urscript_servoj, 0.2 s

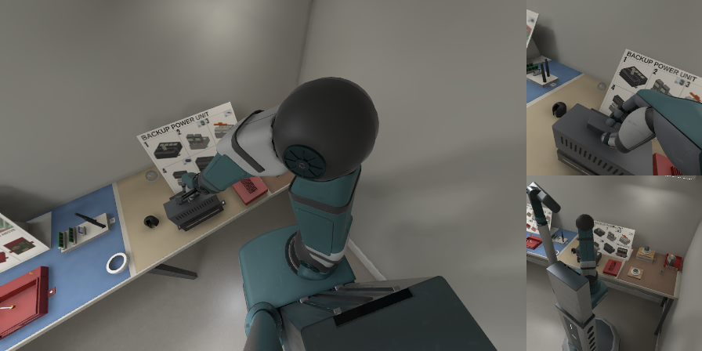R joints -44 8 139 -10 35, 365 341 982, -11 38 -92, 96 29 0, 11, tips 15 32 124, 21 58 125, 4 58 125. Torso joints 631. Base. Camera 8 154 1570, 53 -15 -84, -27 -96 0
servoj([-0.7710, 0.1468, 2.4177, -0.1692, 0.6173])
rq_move(225)
set_thumb([0.015, 0.032, 0.124])
set_index([0.021, 0.058, 0.125])
set_middle([0.004, 0.058, 0.125])
set_torso([0.631])
set_base([0.000, 0.000, 0.0000])

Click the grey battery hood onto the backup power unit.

servoj([-0.7700, 0.1533, 2.4289, -0.1930, 0.5991])
rq_move(255)
set_thumb([0.016, 0.045, 0.120])
set_index([0.021, 0.051, 0.122])
set_middle([0.004, 0.054, 0.123])
set_base([0.000, 0.000, 0.0001])
